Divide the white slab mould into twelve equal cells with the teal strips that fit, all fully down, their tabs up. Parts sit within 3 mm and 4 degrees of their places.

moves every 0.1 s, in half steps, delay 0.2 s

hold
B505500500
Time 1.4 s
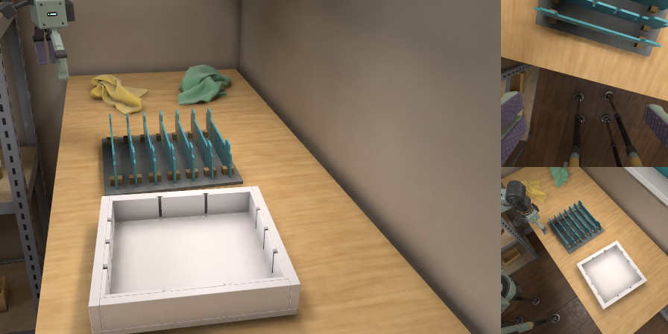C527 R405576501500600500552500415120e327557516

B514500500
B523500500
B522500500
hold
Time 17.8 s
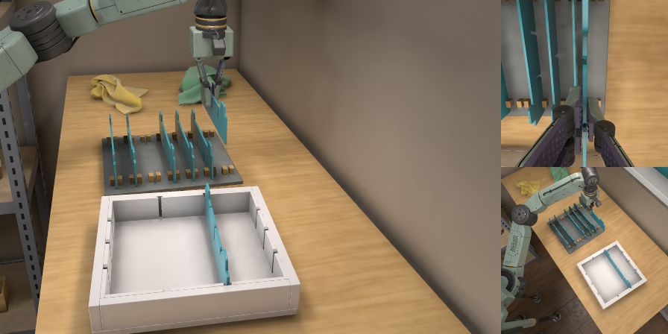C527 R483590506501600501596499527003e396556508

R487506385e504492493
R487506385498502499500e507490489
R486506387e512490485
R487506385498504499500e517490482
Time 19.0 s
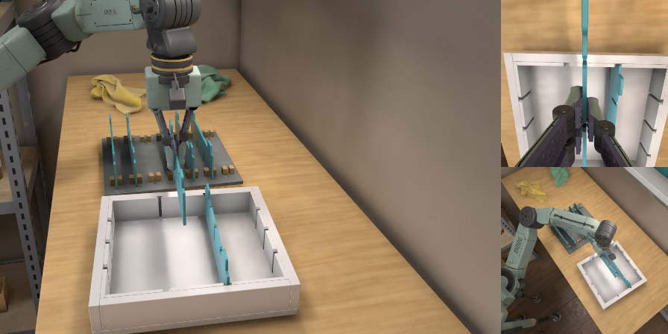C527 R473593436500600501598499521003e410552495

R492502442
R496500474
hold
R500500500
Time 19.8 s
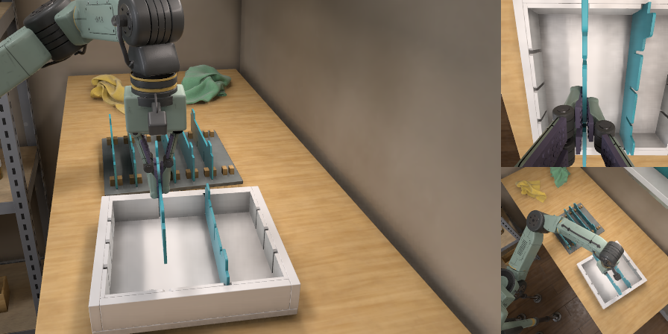C527 R471593420500600500598500521003e415551488

R500544500494500498500
R500536500
R500526500e498506506
R500520500
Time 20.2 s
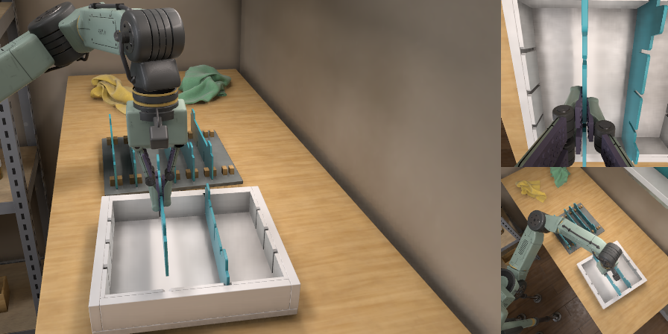C527 R471601420501600497598500521003e415556491

R499512504
R498508508
R498508506502500501500
R500512500504500501500
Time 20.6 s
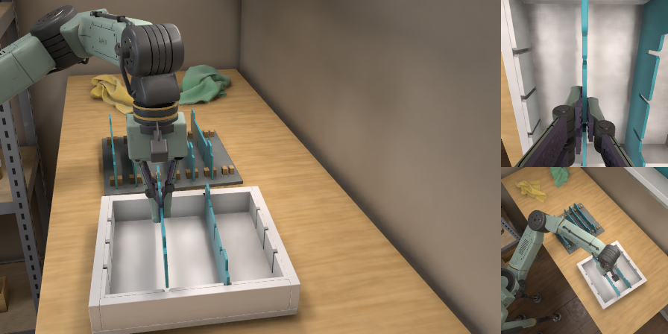C527 R471605420501600497598500521003e415557492

R501522496506500502500
R501532496
R501538496502500501500
R501538498
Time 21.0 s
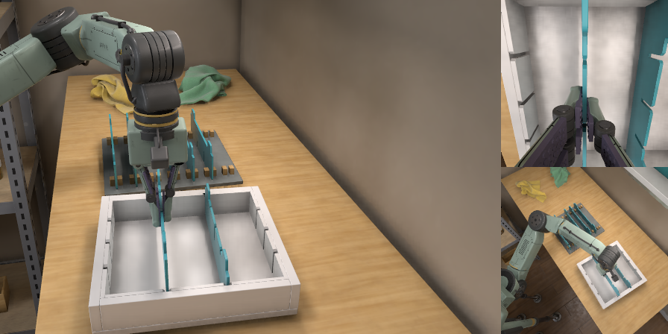C527 R471608420500600499598500521003e416558491

R500528500
R500518500
hold
hold
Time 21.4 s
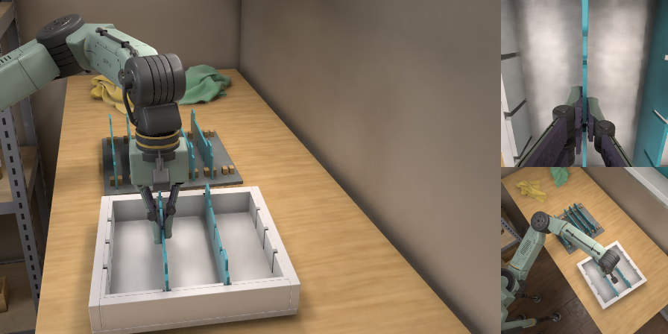C527 R471615420500600500598500520003e417561492

R500502500
hold
R500502500500500500518
hold
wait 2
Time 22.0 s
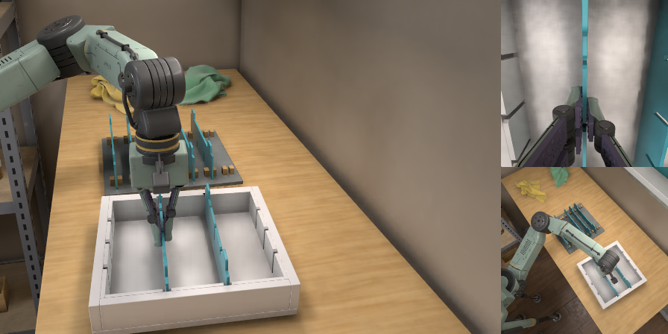C527 R471616420500600500598500520005e417561492

hold
hold
R500496500
R500474500
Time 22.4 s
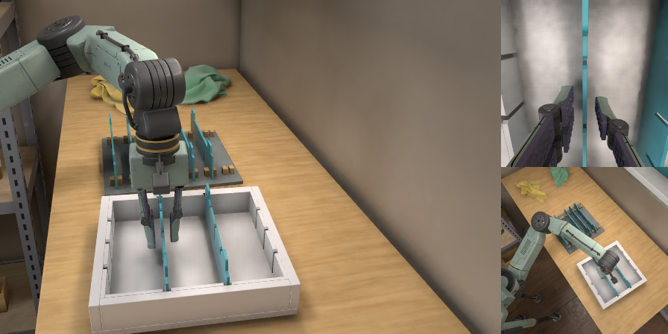C527 R471616420500600500598500520024e417561492

R499446502e492472492
R496418509e484458492
R488408522
R474426551
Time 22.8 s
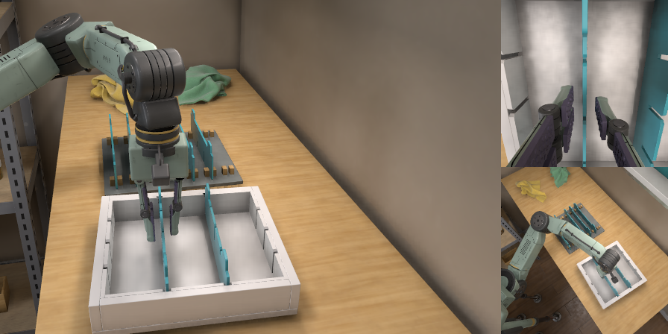C527 R471608420500600500598500520024e415556491

R463454579500498500500
R452480597500496500500
R451498601e423506567
R450508603501498502500
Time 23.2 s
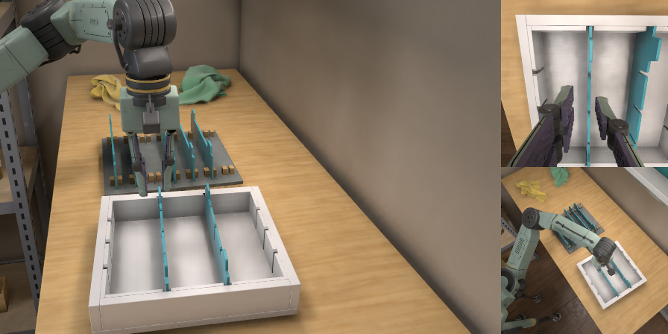C527 R465595432501600500598499521024e404553500

R451510599501498502500
R449512600501496502500
R448512602
R448510602499498502500e414524546
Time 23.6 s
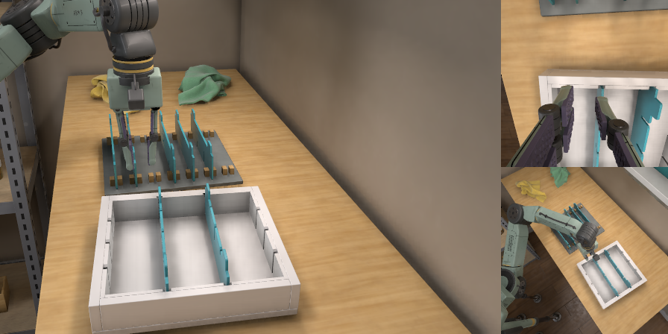C527 R455596453501600500597499523024e388557514

R450510603499498502500
R450510603502496501500
R452512597
R451512601501498502500e411510516
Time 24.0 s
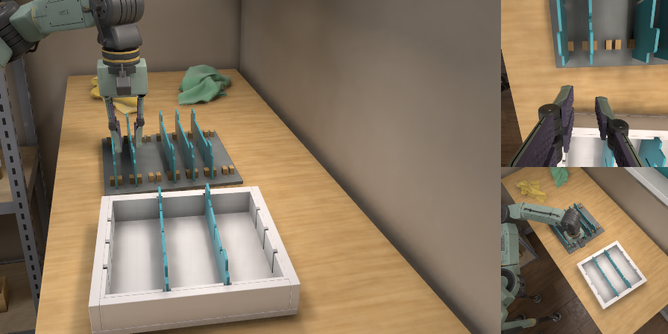C527 R445598474500600499597500525024e370563523

R451510601499498502500e408494505
R451508601500496500500e412504504
R453508593e429516504
R462508575e443502497
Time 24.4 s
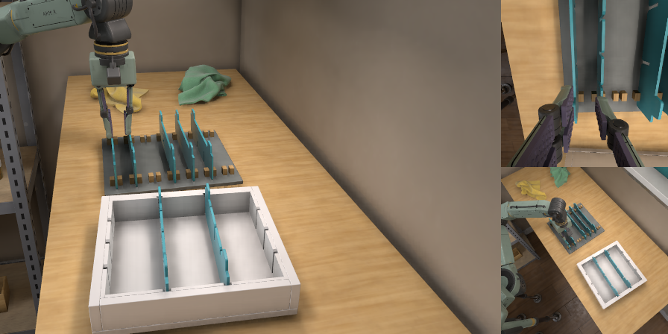C527 R435600495500600500596500527024e351565525

R475506549e459482489
R487502526e478480490
hold
hold
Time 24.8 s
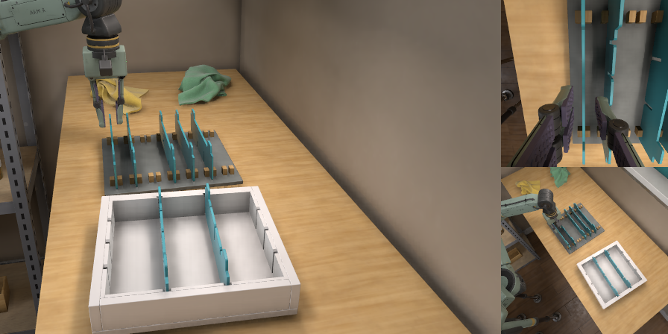C527 R428602509500600500596500527024e342564524

hold
hold
R502530499
R502560499
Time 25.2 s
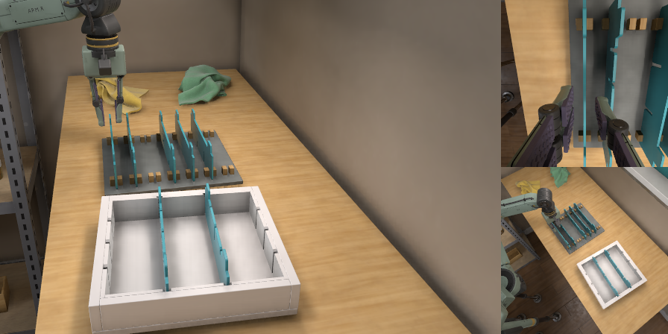C527 R428602509500600500596500527024e342564524

R500570500
R500556500
R500540500
R500524500
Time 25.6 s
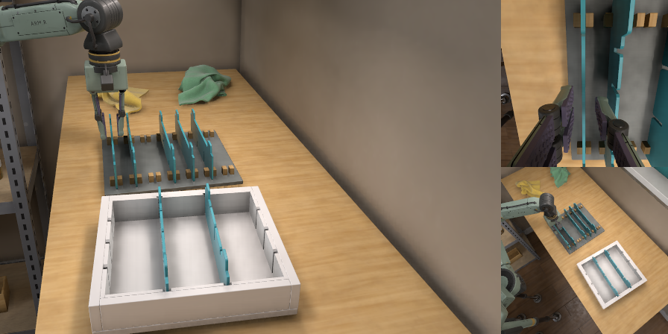C527 R428612509500600500596500527024e341570526

R500510500
hold
R500500500
R500500500500500500476
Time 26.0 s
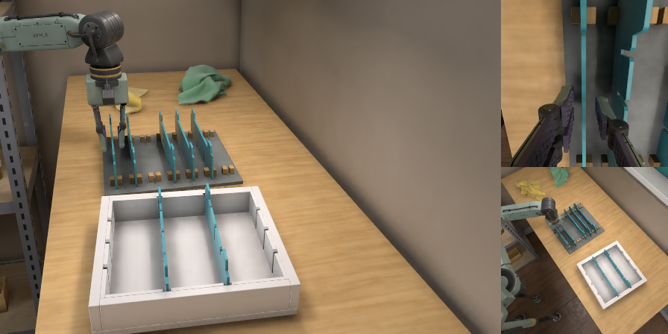C527 R428617509500600500596500527024e341572527

hold
R500500500
hold
hold
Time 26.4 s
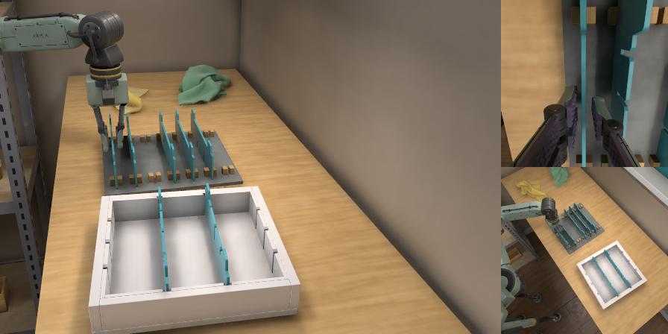C527 R428617509500600500596500527008e341572527

hold
hold
hold
hold
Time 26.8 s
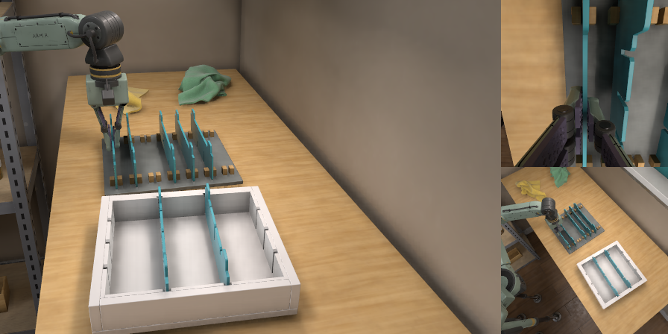C527 R428617509500600500596500528003e341572527

hold
R500474500e502480494
R500442500e507464489
R500410500e508454486
R503400495e517450484
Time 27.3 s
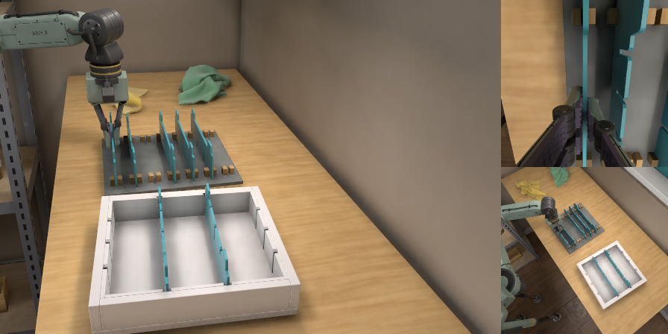C527 R428612509500600500596500528003e341568526

R515406475499510502500
R527424451499522502500
R540454434500530500500
R547476423500536500500
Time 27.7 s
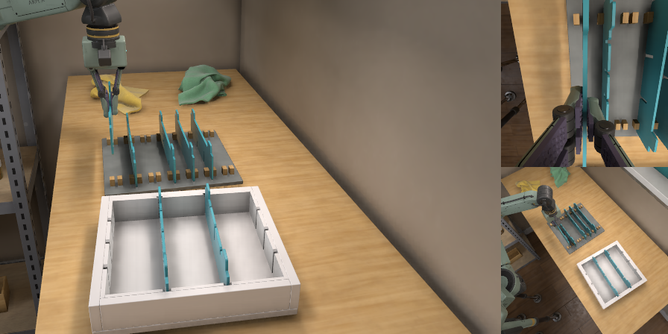C527 R431593504500600500598500521003e347559523

R548494420500538500500
R549500416500540500500e570490492
R546502419500538500500e570492487
R546502419498538499500e572496486
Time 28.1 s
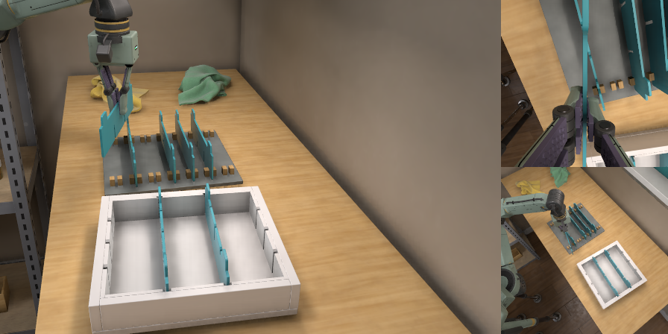C527 R441590488500600500600500494003e362557521

R548504420498538499500e577500483
R548504420500538500500e578498479
R548504418501540498500e579500473
R549504416499540498500e578500469
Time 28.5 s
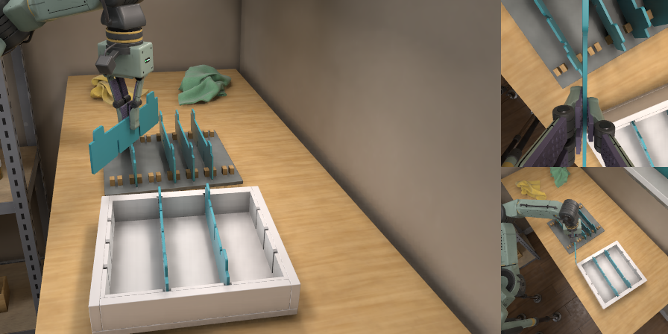C527 R450591471499600500594501467003e378556517

R548504418498538499500e575502466
R548504418498538499500e577502460
R548502420501538498500
R548502420501538498500
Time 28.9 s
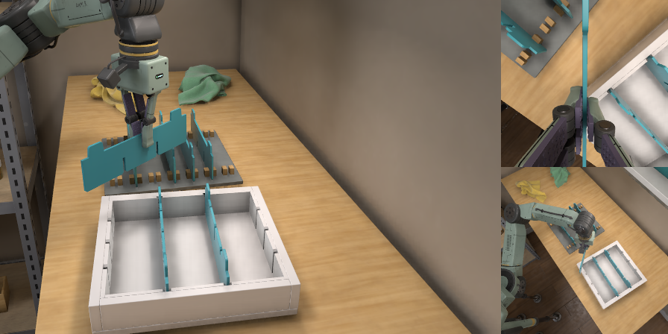C527 R460592453499600500581501442003e394556509

R548502418500538500500
R548504418498538499500e569504442
R549504416499538498500e563504440
R547504417499538498500e560506437
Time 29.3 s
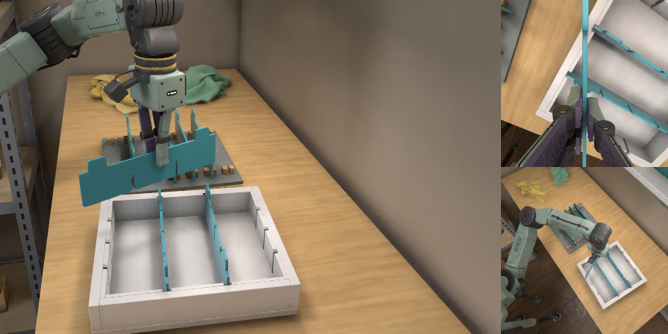C527 R470592436499600500562501422003e410557498

R546504419501538498500e559508433
R548504418500540500500e557508426
R548502418498540499500e551508422
R545502423499536498500
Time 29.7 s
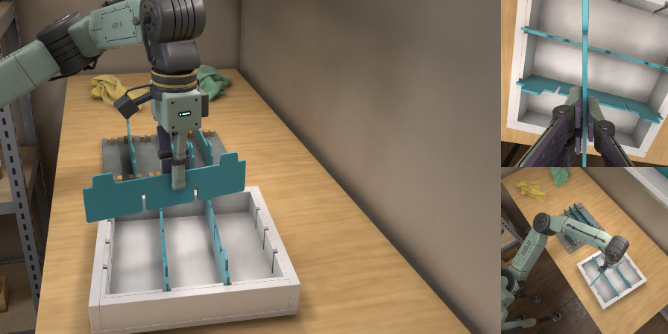C527 R480593419499600500538501407003e423558483

R538502435499524498500
R527502453501510498500
R514502479
R506500493
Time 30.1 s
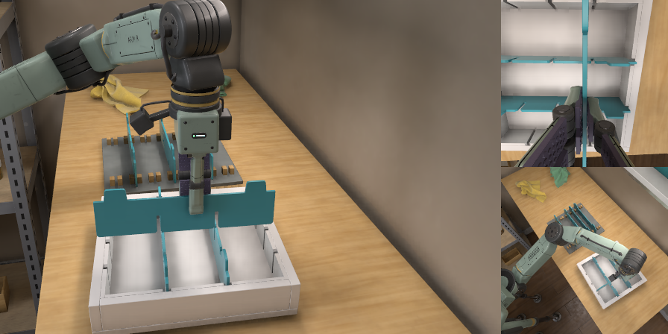C527 R487594405499600500520500402003e430560469

hold
hold
R500522500499500504500
R500542500498500508500
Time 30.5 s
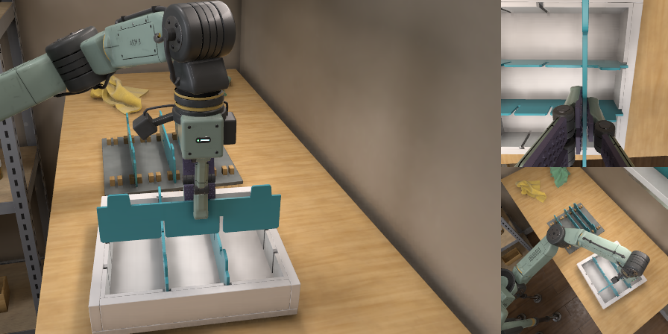C527 R488594404500600500521500402003e430560468

R499546502e506520510
R499534502e502510509
R498526501
R500522500
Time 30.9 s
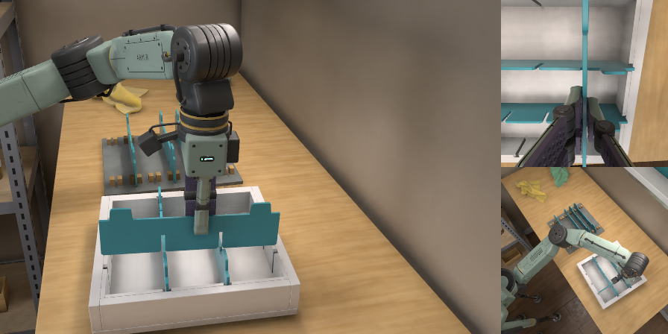C527 R488602404496600500521500402003e431564469

R504514501
R508508502
R506506502501500498500
R500512500501500496500
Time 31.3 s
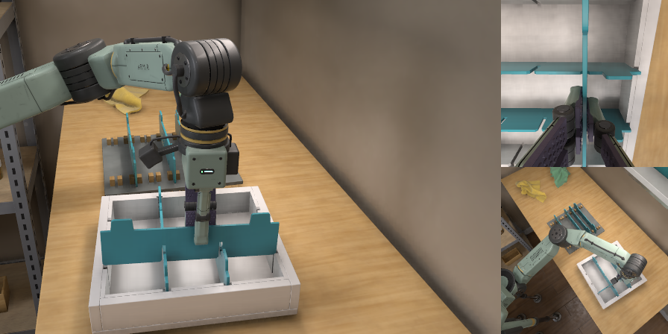C527 R489605404496600499520500402003e432566470

R498522499502500494500
R496532499501500496500
R498538499501500498500
R500538500
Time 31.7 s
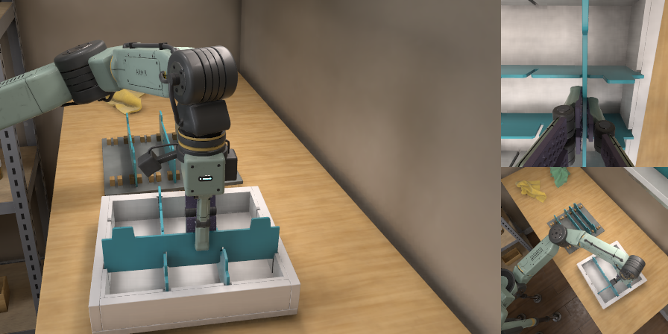C527 R488609404499600500520500402003e432567472

R500528500
R498518499e499502504
R500508500
hold
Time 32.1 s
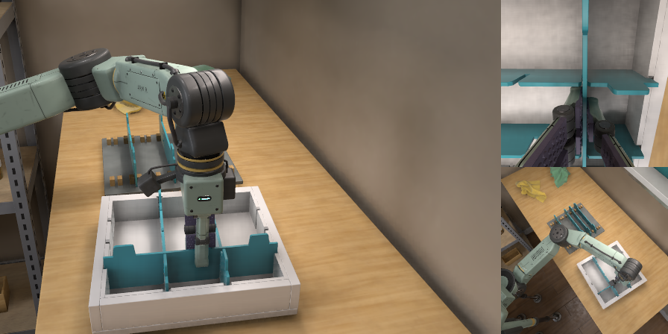C527 R488616404500600500520500402003e432570473

R500502500
hold
R500502500500500500518
hold
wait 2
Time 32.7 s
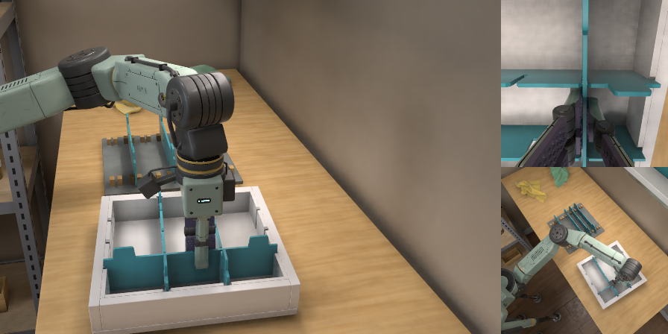C527 R488616404500600500520500402007e432570473

hold
hold
R500496500
R500472500
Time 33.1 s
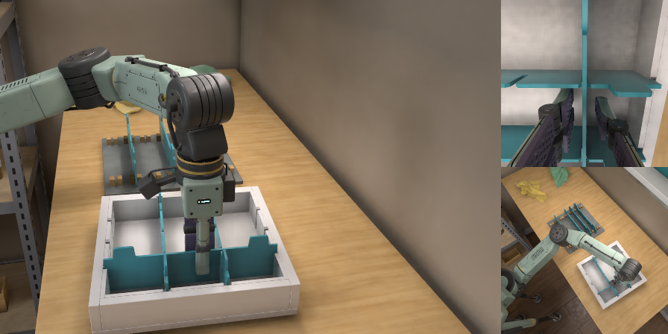C527 R488616404500600500520500402024e432570473

R499444502
R498418508500492500500
R492412521500484500500e484456498
R486426546500472500500e471456523
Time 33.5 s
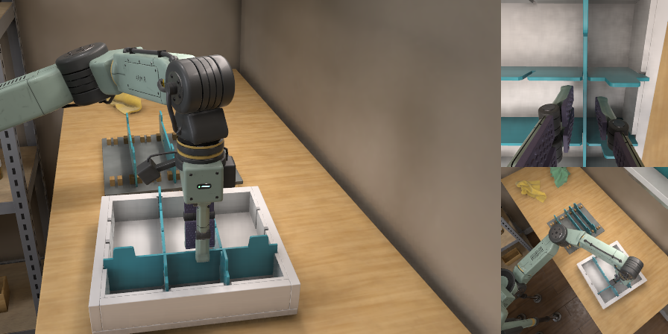C527 R488606405500600500522500402024e431566472

R479450573500464500500e462468550
R475478588500462500500e458484566
R475494595500462500500e455492571
R474502592500462500500e451496570
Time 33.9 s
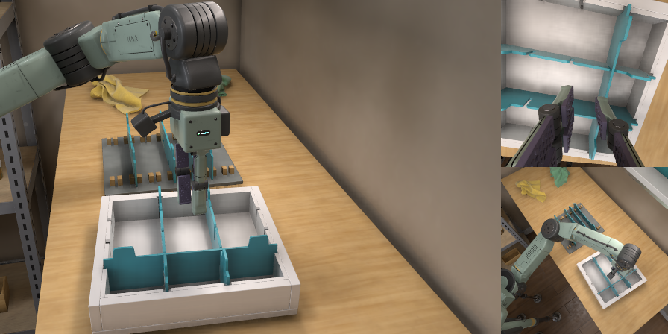C527 R484595418500600500544500410024e424559481

R473504594499460502500e447496567
R472506592501462502500
R473508594501462502500
R473508594500462500500
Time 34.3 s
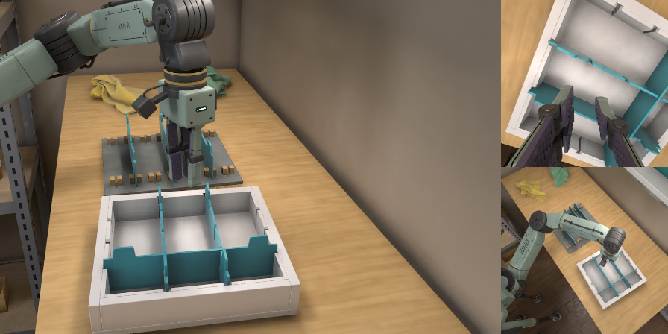C527 R479595438500600500567500426024e413558495

R474508592500462500500e441498551
R473508594500460500500e440496546
R473508596501460502500e439498542
R473506594499462502500e442502539
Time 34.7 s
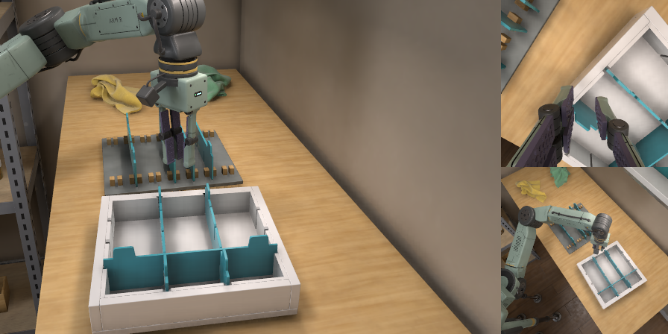C527 R474597457501600500585499448024e401559507

R474506592500462500500e441502534
R471506594502460501500e442502532
R471508594502460501500e445502527
R474508592500462500500e448502524
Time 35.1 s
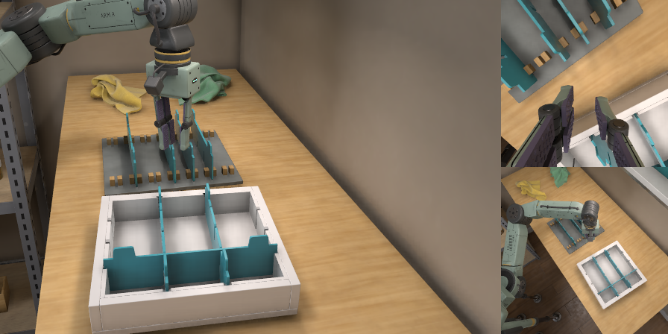C527 R468598477500600500596500474024e389559514

R473508596500462500500e447504521
R474506592500462500500e454502517
R474508592502462501500e457502516
R474508592502462501500e460502512
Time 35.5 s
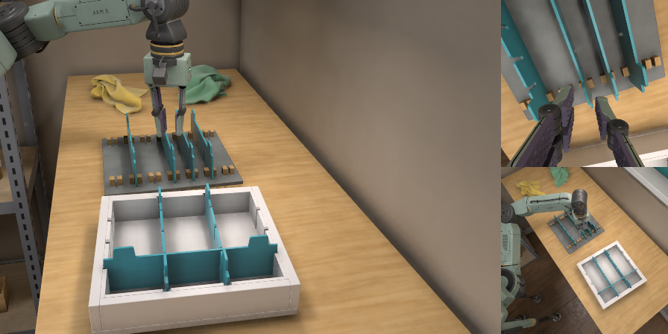C527 R463600497501600500600499501024e378560519

R474508590500464500500e462504511
R479504571500474500500
R485502550500486500500
R493502527502494501500
